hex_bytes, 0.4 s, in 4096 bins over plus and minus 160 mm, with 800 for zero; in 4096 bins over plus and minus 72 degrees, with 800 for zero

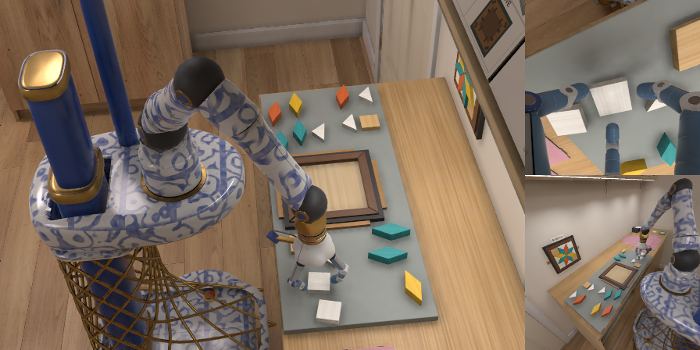R 25 1379 1040, 4 100 4, 75 -6 66, 63, tips 0 -39 142, 34 20 141, -34 20 142. Base. Camera 2230, -5 71 70, 100 7 0

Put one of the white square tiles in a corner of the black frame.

7DF7EA8057FD80382A8E5800800800800800800800800800800800800
